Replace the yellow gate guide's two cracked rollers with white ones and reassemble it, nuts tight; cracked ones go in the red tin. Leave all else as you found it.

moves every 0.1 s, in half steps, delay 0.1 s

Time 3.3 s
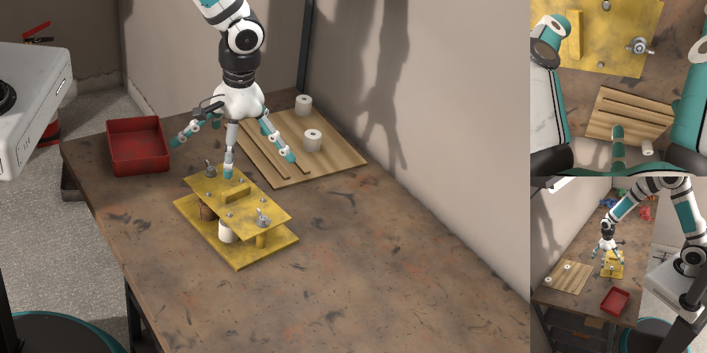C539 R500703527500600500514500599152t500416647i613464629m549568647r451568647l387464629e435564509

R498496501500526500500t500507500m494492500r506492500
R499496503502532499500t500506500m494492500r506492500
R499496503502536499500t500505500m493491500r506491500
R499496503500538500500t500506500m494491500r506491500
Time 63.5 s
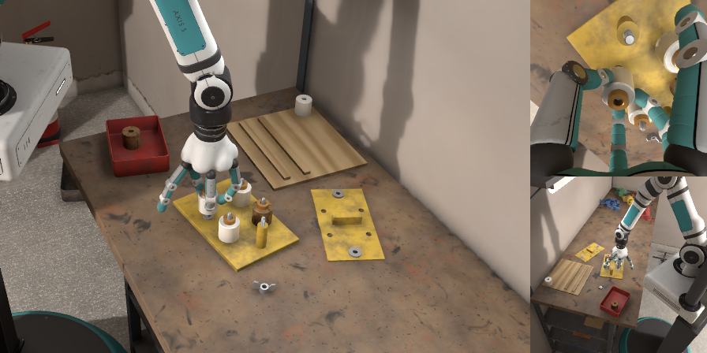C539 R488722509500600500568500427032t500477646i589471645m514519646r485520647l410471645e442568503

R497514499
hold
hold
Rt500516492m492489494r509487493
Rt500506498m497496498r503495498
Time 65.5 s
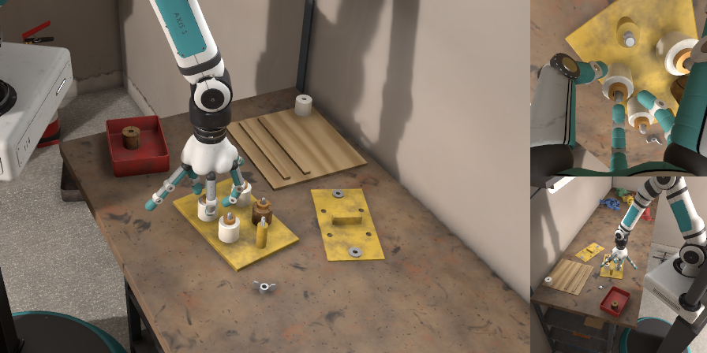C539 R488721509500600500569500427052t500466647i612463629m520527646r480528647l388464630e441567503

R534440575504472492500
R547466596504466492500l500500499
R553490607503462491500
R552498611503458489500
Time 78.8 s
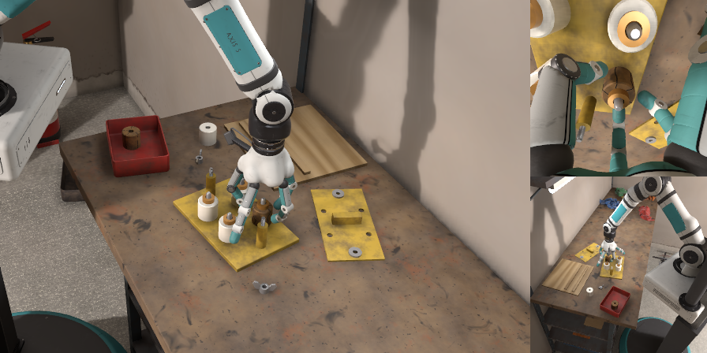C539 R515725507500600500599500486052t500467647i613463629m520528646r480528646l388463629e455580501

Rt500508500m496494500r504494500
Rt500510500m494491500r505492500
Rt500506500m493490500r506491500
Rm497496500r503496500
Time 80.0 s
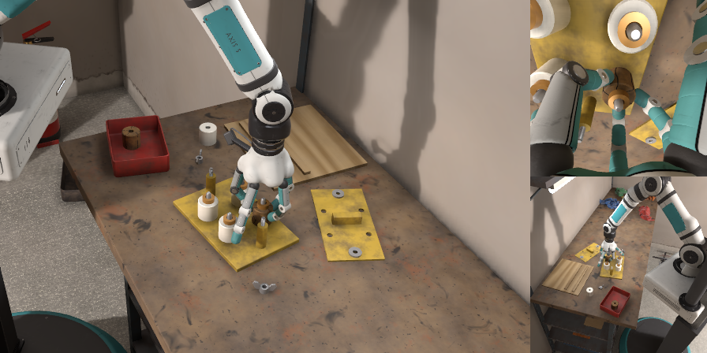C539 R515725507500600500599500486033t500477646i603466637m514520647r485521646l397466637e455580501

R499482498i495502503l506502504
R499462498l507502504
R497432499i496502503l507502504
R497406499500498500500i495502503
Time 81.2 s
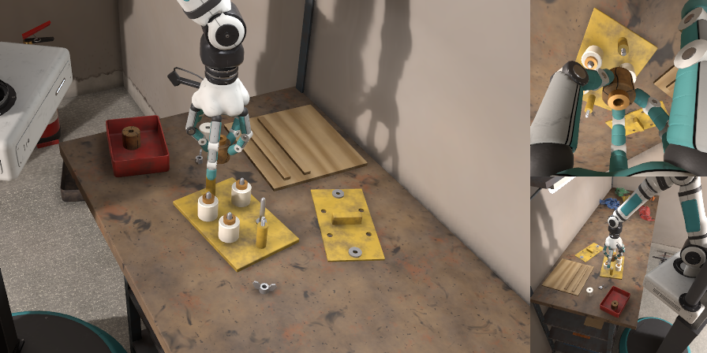C539 R489699523500600500597500525033t500477646i593469644m514520647r485521646l411471645e427559505

R396530562500456500500i500500499
R398530562503458501500
R400528559503462501500i497501501r512485490
R403526556501464502500i497501502
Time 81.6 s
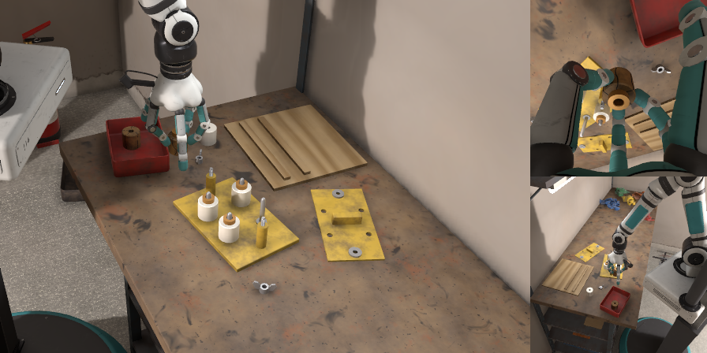C539 R468706537500600500584500554033t500477646i592470644m514520647r485521646l411471645e421557511

R412524551501470502500
R424522544503478501500
R442516534503486501500
R463510521502492499500
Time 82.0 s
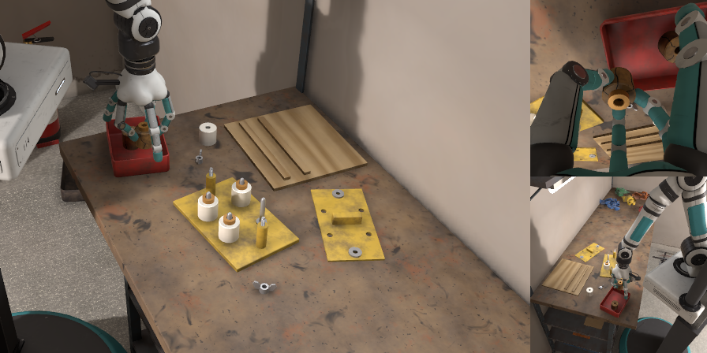C539 R450712547500600499571500570033t500477646i590471645m514520647r485521646l411471645e416557518

R484504510
R494500502501500502500
R500498500
hold
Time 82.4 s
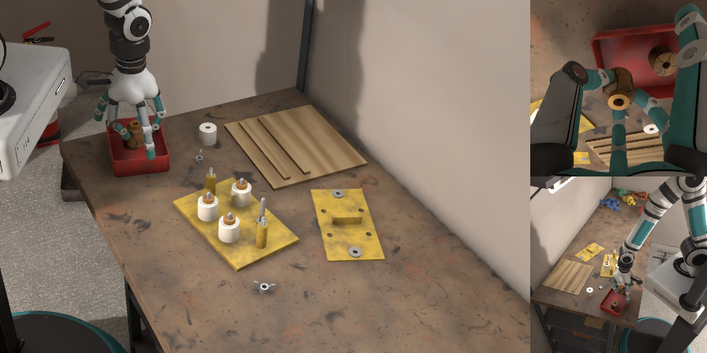C539 R446713549500600500570500572033t500477646i589471645m514520647r485521646l411471645e415557520

hold
hold
R498516501500498500500
R499536503500496500500
R499552503500492500500
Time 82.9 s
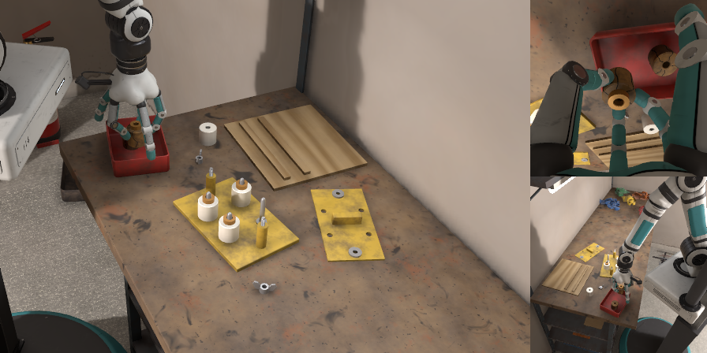C539 R447714550500600500569500572033t500477646i589471645m514520647r485521646l411471645e416558521

R499556503502490499500
R498548501502492499500
R497534499500494500500
R499516498
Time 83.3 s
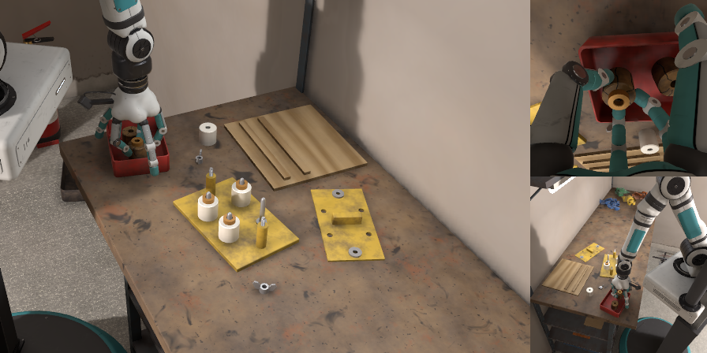C539 R447725551500600500565500576033t500477646i589471645m514520647r485521646l411471645e425565530

hold
R499498498
hold
Rt500515492m491488492r508488493
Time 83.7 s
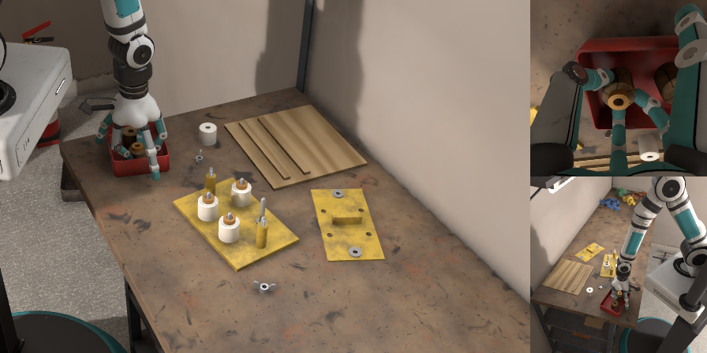C539 R447728551500600500564500577033t500477646i589471645m514520646r485521646l411471645e427567532

Rt500505498m497496498r503496498
Rt500499500m501500500r500501500
Rm501500500
Rm501500500r500501500
Rt500500499m500501500
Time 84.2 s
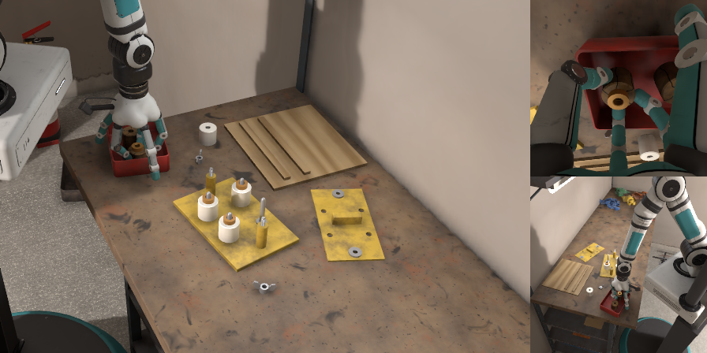C539 R447728551500600500564500577038t500475647i589471645m516522647r484523647l411471645e427567531

Rt500498500m501502500r499502500
Rt500494500i508498496m503504500r497504500l492497496
Ri513496492l487496492
Ri516495489m502502500r498502500l487496492
R499496498t500499500i515495489r500499500l487496491
R499484498i511496491
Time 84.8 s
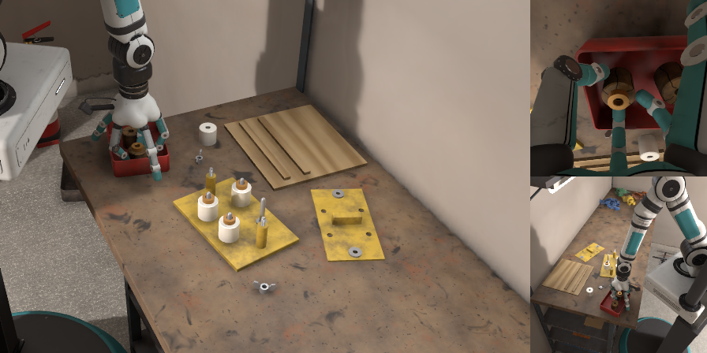C539 R447728551500600500564501577047t500469647i603467637m518525647r481526647l399467638e427567531

R499472498l493498495
R499466498i503499497l494498496
R499466498l495499496
R499478498l498499498
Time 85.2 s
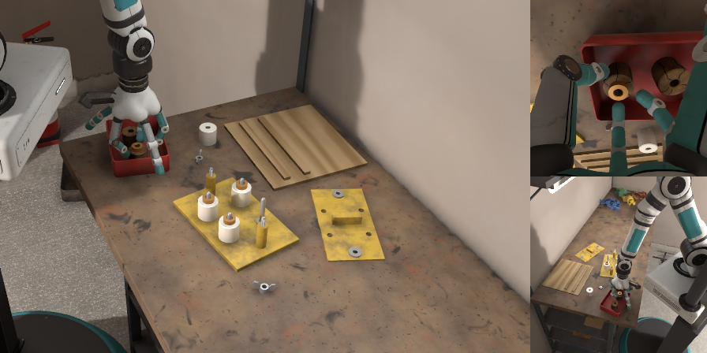C539 R447723551500600500564500577046t500469647i611464630m518525647r482525647l390464631e423564528

Rl499500499
Rl498499498
hold
hold
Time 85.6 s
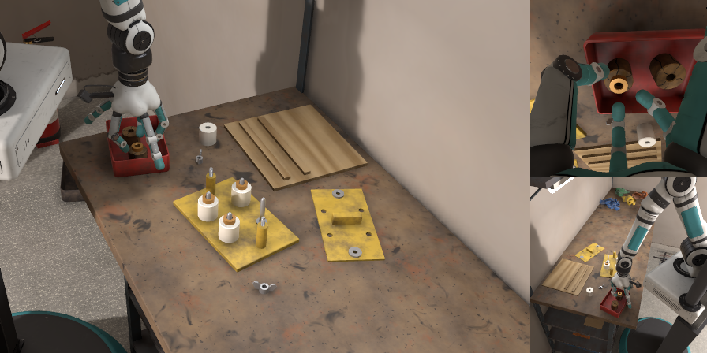C539 R447720551500600500564501577046t500469647i612464630m518525647r482525647l389464631e421562526

Rl499500499
Rt500503500m498497500r502497500
Rt500505500m497496500r503496500
Rt500505500m497496500r503496500
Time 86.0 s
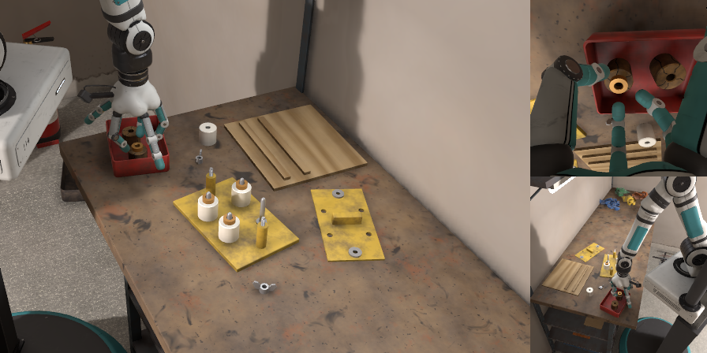C539 R447720551500600500564501577043t500470647i612464630m518524647r483524647l388464630e422562526

Rt500505500m497495500r503496500
Rt500502499m498498499r501499499
Rt500509497i498501502m495493497r505494497l501500500
Rt500502500i501500499m499498500r501498500l498499498
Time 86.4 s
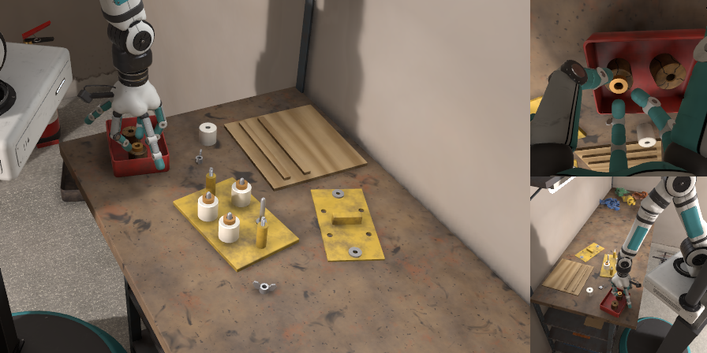C539 R447720551500600500564501577033t500476646i612464630m514520646r486520646l389464631e422562526

Rt500505498i499500501m497495498r503496498l499500499
Rt500497501i501499499m501501501r499502501l496499497
Rt500498501r499501501l497499497
R497504499i501500499l498499498
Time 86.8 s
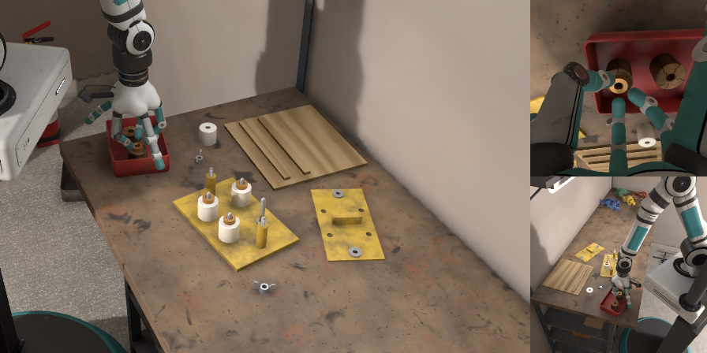C539 R447720551500600500564501577026t500479645i612463630m512516646r488517645l389464631e422562526

R497512499t500499501
R497512499
R497506499
hold
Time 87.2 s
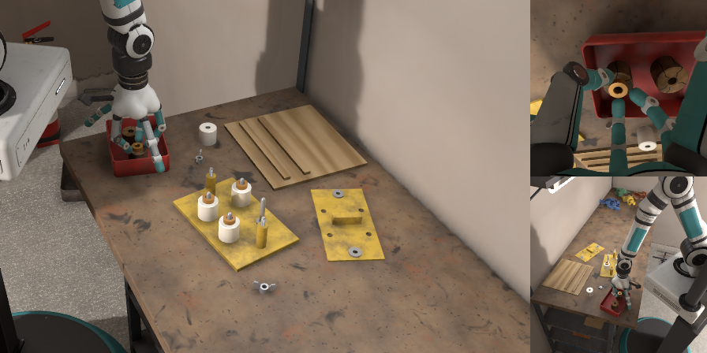C539 R447722551500600500564501577029t500477646i613463629m513518646r486518646l387463629e423563528

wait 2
Rt500503500m498498500r502498500
Rt500505500m497497500r503497500
Rt500505500m497497500r503496500
Rt500505500m497496500r500501500
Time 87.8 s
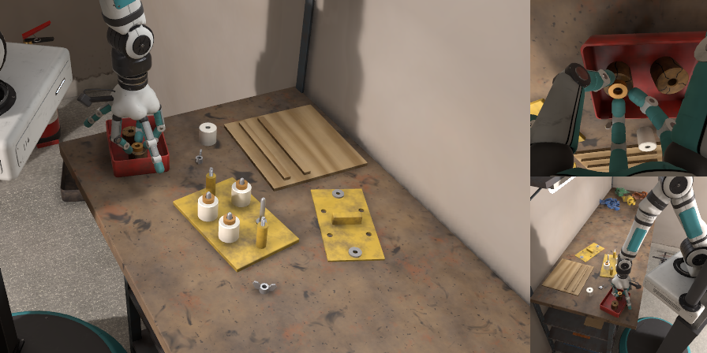C539 R446723551500600500564501577025t500480647i613463629m512516646r488517647l387463629e423563528

Rt500501500m500499500r500499500
Rt500503498i498501502m498498498r502497498l501500501
Rt500504497i495502505m498497498r503496498l504501504
Rt500504498i494502505l506502505
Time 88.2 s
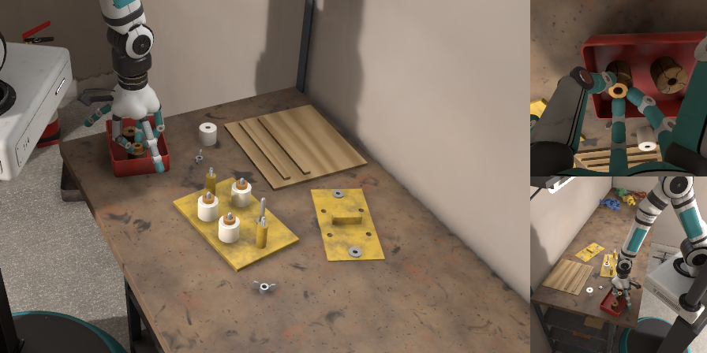C539 R446723551500600500564500577021t500482647i612464629m510515647r488516647l387463629e423563528

Ri494502505r502497499
Ri494502505l504502503
Ri494502505l505502504
Rl506502504
